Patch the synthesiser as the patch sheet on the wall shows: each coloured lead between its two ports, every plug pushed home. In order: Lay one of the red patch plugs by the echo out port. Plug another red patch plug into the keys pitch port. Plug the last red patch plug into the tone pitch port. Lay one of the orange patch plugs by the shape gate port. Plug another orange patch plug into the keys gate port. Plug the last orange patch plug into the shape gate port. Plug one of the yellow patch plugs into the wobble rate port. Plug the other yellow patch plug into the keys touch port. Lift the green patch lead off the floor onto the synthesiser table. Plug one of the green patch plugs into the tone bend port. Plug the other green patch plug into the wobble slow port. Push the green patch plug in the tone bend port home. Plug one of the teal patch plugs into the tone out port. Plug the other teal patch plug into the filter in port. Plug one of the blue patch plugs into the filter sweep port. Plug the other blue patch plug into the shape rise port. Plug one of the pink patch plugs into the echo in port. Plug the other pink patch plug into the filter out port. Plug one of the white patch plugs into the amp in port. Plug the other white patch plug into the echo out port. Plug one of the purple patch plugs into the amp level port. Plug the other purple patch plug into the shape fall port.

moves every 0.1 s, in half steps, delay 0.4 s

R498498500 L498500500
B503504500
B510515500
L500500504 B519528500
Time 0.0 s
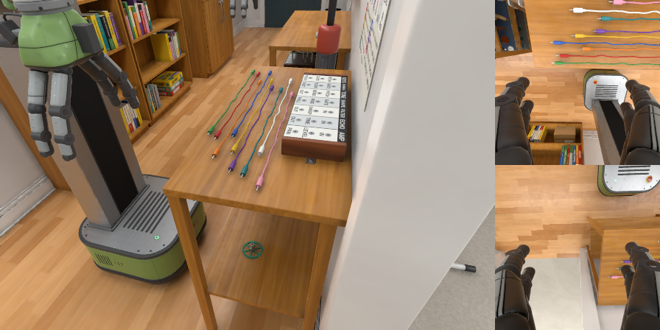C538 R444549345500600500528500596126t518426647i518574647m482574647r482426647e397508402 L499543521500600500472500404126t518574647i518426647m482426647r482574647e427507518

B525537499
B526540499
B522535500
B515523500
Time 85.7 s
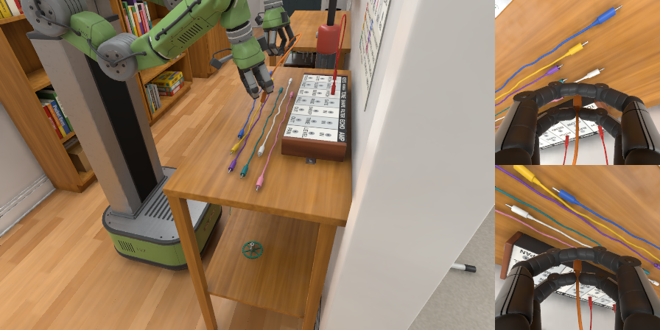C538 R509578429530595506471503596000t518495631i518504632m482509630r482491631e422552435 L530578506518597484573498569000t518505631i518496632m482491630r482509630e444532529

R534496518505518471500 L520494480493476487500
R534496516503518474500 L520496480493476487500
R534496516503518474500 L520494480491476487500
R534496516503518474500 L522496481491476487500
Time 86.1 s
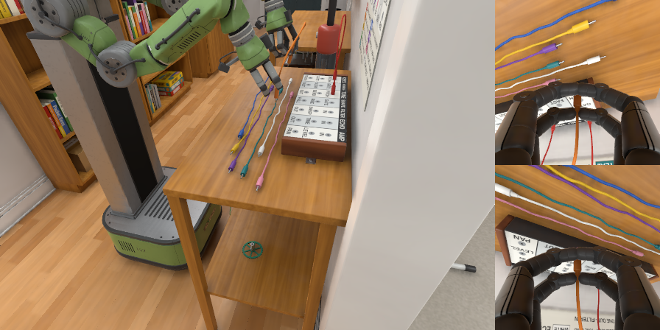C538 R518577433548587503485505599000t518495631i518504632m482508630r482491631e420557436 L535577501530594482559497581000t518505631i518496632m482491630r482509630e443534529

R534496516503516474500 L522496481491476487500
R532496515503514475500 L528496479493480489500
R525498511502512480500 L534498480495484490500
R515498508500508486500 L544502481495490494500
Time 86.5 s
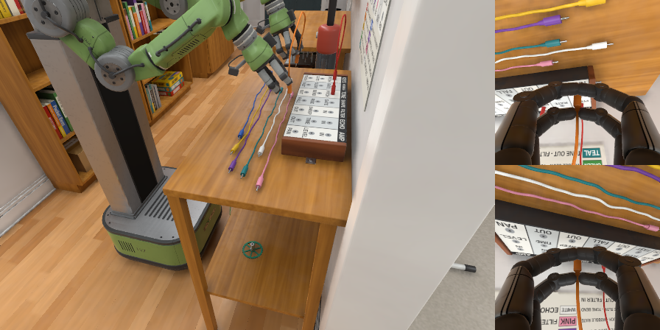C538 R526576437564576498499503600000t518495631i518504632m482508630r482491631e416560438 L540576497541589483543498590000t518505631i518496632m482491630r482509630e442536529

L550508482498494496500
L551510484
L543512487
L533514490
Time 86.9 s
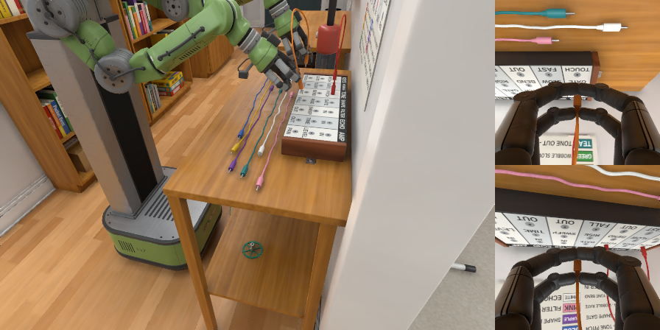C538 R533575440575565493510500600000t518495631i518504632m482508630r482491631e415562439 L548576493550585485529500596000t518505631i518496632m482491630r482509630e444537527

L520514496
L508510499
hold
hold
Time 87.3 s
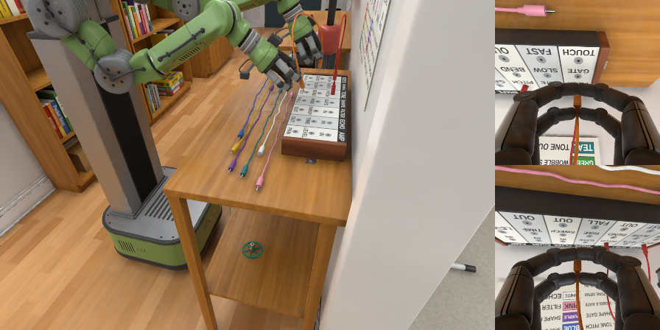C538 R534575440576564492510500599000t518495631i518504632m482508630r482491631e414562439 L558579489551585485528500596000t518505631i518496632m482491630r482509630e453537524

hold
hold
hold
L498498498
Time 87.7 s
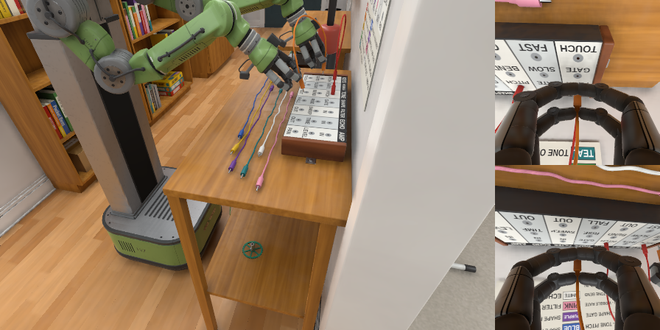C538 R534575440576564492510500599000t518495631i518504632m482508630r482491631e414562439 L561581489551585485528500596000t518505631i518496632m482491630r482509630e456537523

hold
L498498498
hold
hold
L498506500500500498500
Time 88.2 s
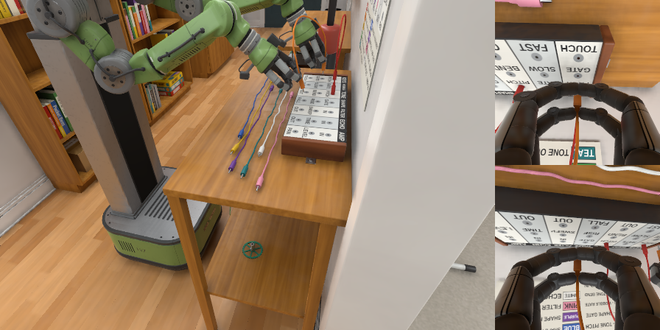C538 R534575440576564492510500599000t518495631i518504632m482508630r482491631e414562439 L560581489551585485528500596000t518505631i518496632m482491630r482509630e456537523

L496514502500500496500
L496514502
L498512502
L500510500
L498508498
